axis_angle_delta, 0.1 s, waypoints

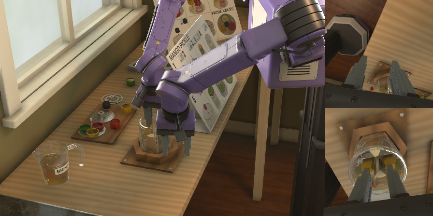R 450 91 108, -3 -11 -99, 93 -38 1, 32. L 400 334 167, -2 -21 -98, 99 -12 1, 46. Base. Camera 466 1516 944, -2 -88 -48, -100 4 -3

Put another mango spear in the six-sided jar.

right position: 1.0 1.0 4.0; rotation: -0.23 0.67 -0.71 0.1
left position: 0.0 0.0 0.0
base: 0.0 0.0 0.0
